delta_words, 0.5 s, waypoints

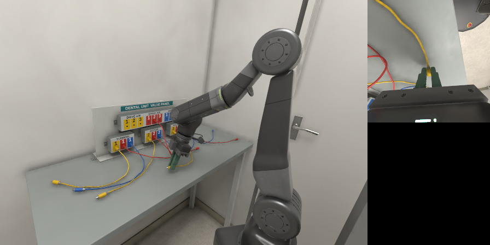R -19 408 629, -29 95 -13, 40 0 -92, 11. Base. Camera 1298, 2 31 95, 100 -8 0

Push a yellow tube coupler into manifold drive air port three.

R right 53 up 24 away 53 cw 21 close 11 B500500500
